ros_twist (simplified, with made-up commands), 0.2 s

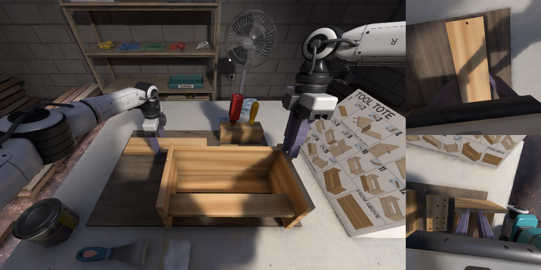R 442 -246 203, -26 0 -97, -97 1 26, 23. L 632 191 26, 0 0 -100, 100 0 0, 90. Base. Head 0 43. Camera 152 1 531, 73 0 -68, 0 -100 0

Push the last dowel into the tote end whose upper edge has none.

right_twist: {linear: {x: 0.001, y: 0.000, z: -0.025}, angular: {x: 0.00, y: 0.00, z: 0.00}}
right_gripper: {position: 0.022}
left_twist: {linear: {x: 0.000, y: 0.000, z: 0.000}, angular: {x: 0.00, y: 0.00, z: 0.00}}
left_gripper: {position: 0.079}
cmd_vel: {linear: {x: 0.000, y: 0.000}, angular: {z: 0.00}}
head: {pan: 0.00, tilt: 0.00}
